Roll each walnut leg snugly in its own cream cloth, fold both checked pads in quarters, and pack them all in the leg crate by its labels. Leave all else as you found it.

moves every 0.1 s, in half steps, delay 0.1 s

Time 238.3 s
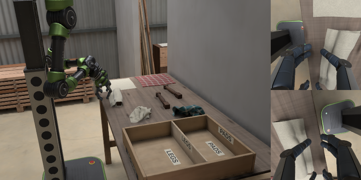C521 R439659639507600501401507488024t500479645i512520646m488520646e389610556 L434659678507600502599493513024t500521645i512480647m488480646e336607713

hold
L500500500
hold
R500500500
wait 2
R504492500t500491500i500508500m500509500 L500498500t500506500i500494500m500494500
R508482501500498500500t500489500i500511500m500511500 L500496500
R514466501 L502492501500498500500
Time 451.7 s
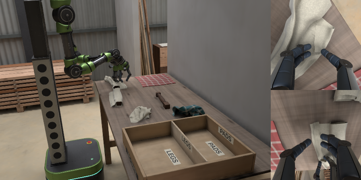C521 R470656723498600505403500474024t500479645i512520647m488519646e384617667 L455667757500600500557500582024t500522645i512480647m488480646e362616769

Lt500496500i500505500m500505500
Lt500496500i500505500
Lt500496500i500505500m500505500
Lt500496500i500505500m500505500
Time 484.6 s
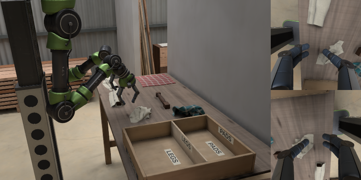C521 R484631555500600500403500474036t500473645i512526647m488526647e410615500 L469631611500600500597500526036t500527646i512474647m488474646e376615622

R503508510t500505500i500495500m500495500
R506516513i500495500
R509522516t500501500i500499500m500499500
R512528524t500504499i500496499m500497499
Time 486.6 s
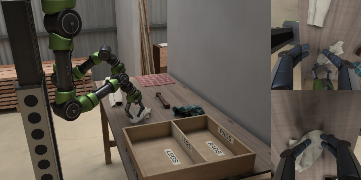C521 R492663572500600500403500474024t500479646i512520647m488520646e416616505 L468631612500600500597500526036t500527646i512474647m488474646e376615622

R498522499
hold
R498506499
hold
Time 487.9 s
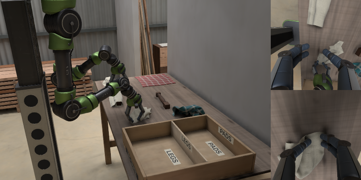C521 R492667572500600500403500474024t500479646i512520647m488520646e416616504 L468631612500600500597500526036t500527646i512474647m488474646e376615622

hold
R498500499
R498502499
hold
R498502499
R498502499
hold
Ri500501500
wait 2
Rt500505500i500495500m500495500
R498502499
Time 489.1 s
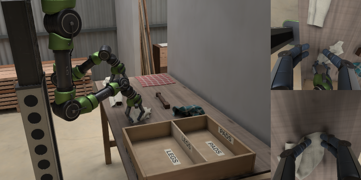C521 R492667572500600500403500474024t500479645i512520646m488520646e416616504 L468631612500600500597500526036t500527646i512474647m488474646e376615622

R498504499t500505500
Rt500505500i500495500m500495500
Rt500505500i500495500
R498502499t500505500m500496500
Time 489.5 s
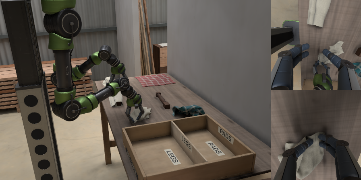C521 R492668572500600500403500474013t500485645i512514646m488515646e416616504 L468631612500600500597500526036t500527646i512474647m488474646e376615622

Rt500505500i500496500m500496500
Rt500504500i500496500m500496500
Rt500504500i500496500m500496500
R498504499t500504500i500496500m500496500
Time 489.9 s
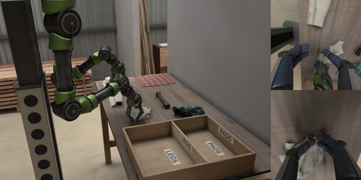C521 R492668572500600500403500474002t500491645i512509646m488510646e416616504 L468631612500600500597500526036t500527646i512474647m488474646e376615622

Rt500504500i500496500m500496500
Rt500504500i500496500m500496500
Rt500500501i500495500m500495500
R497504497t500500499i500494500m500495500
Rt500500499m500494499
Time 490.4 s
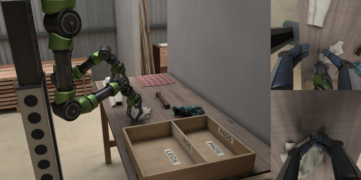C521 R492667572500600500403501474000t500494646i512506647m488506647e416616504 L468631612500600500597500526036t500527646i512474647m488474646e376615622

R499504497t500506498i500497498m500497498
Rt500510496i500496497m500496497
R500502500i500495497
R498502499
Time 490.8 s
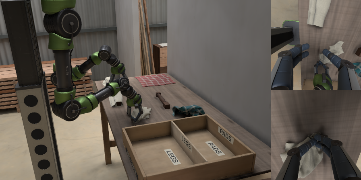C521 R492667572500600500403500474000t500493646i512505647m488504646e416616504 L468631612500600500597500526036t500527646i512474647m488474646e376615622

Rm500495498
R496504499
hold
hold
R498502499
hold
R498504499
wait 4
R498496499 L499502502
R498488499 L500506504498500499500
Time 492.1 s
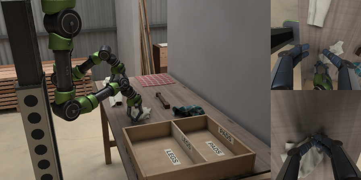C521 R492667572500600500403500474000t500494646i512505647m488504646e416616504 L468631612500600500597500526036t500527646i512474647m488474646e376615622

R499476497 L501514507
R499462497 L503518510496500499500
R501450498 L506526513494500498500
R502442501t500508497 L506530517494500498500
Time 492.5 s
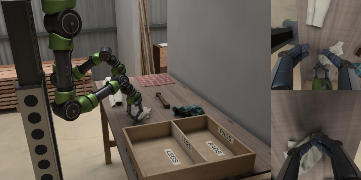C521 R492663572500600500403500474000t500494645i512505647m488504646e416616504 L469634613500600499597500526036t500527646i512474647m488474646e375615621

R502436501 L505534519494500498500
R504434500 L507534520494500498500
R505434498 L507534520494500498500
R505434498 L507534520493500497500
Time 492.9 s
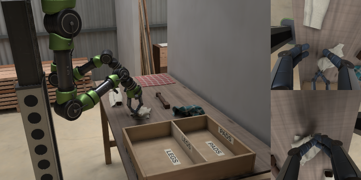C521 R493653572500600500403500474000t500494646i512505647m488504646e417616506 L470639617501600495597500526036t500527646i512474647m488474646e373614620

R507434499 L507534520493500497500
R509432499 L508534518493500497500
R509434499 L508534518494500498500
R511434500 L508534518494500498500
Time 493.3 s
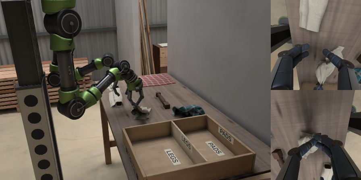C521 R494642572500600500403500474000t500494646i512505647m488504646e420617509 L472645620502600491597500526036t500527646i512474647m488474646e371614618

R513434499 L507534520494500498500
R513434499 L505534519494500498500
R515434500 L507534520494500498500
R515436500 L507532520494500498500
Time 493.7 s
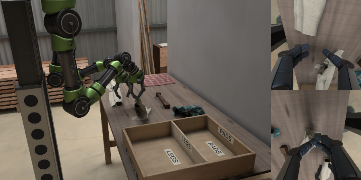C521 R497631572500600500403500474000t500494646i512505647m488504646e425617514 L474651623503599487597500526036t500527646i512474647m488474646e371614616

R515442500 L507530516494498498500
R513450499 L504524510
R509460499 L502516505
R504472500 L501508503498500499500
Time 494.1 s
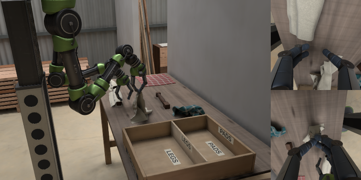C521 R499622572500600500403500474000t500494646i512505647m488504646e430616519 L475656626504599484596500527036t500527646i512474647m488474646e372614614

R503482499
hold
L498498499
hold
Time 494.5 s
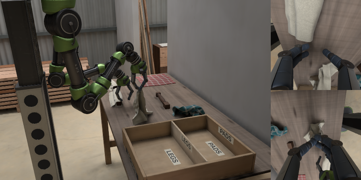C521 R500619572500600500403500474000t500494646i512505647m488504646e433616521 L475657626504599484596500527036t500527646i512474647m488474646e372614614

hold
hold
hold
L499498497
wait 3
R498498499
R498492499e502492501 L498492499e498492499
R498478499e502480501 L498478499e498480499
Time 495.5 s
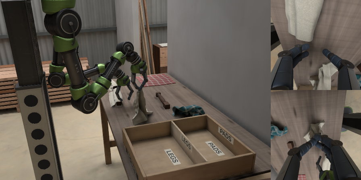C521 R500619572500600500403500474000t500494646i512505647m488504646e433616521 L475657626504599484596500527036t500527646i512474647m488474646e372614614

R498462499e502464501 L498462499e498464499
R498446499e503452503 L498446499e500454500
R498436499e507446505 L498436499e500448500
R498434499e507444505 L498436499e500446500
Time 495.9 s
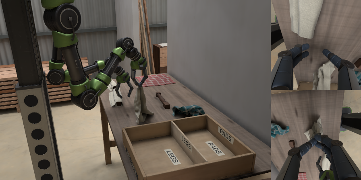C521 R500612572500600500403500474000t500494646i512505647m488504646e433611521 L475650626504599484596500527036t500527646i512474647m488474646e372609614

R499440497e503444503 L498440499e500446500
R497446497e500446500 L498444499e500446500
R497448497e500446500 L498446499e500446500
R496448499e498446499 L499448497e500446500
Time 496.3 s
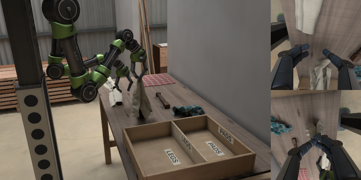C521 R500602572500600500403500474000t500494646i512505647m488504646e434602522 L475640626504599484596500527036t500527646i512474647m488474646e372600614

R498446499e500446500 L499448497e500446500
R498444499e502446501 L498446499e500446500
R498446499e500446500 L498446499e498446499
R498448499e498446499 L498448499e498446499
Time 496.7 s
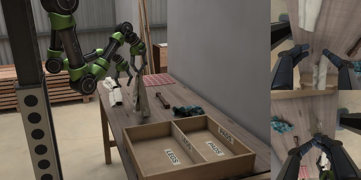C521 R500593572500600500403500474000t500495646i512505647m488503646e434593522 L475631626504599484596500527036t500527646i512474647m488474646e372591614

R498458499e493446495 L498456499e498444499
R498472499e493460495 L498470499e498458499
hold
hold
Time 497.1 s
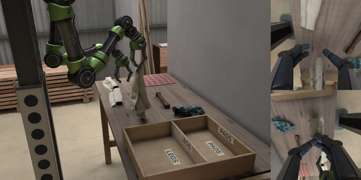C521 R500587572500600500403500474000t500495646i512505647m488503646e433584521 L475624626504599484596500527036t500527646i512474647m488474646e372582614

hold
hold
hold
hold
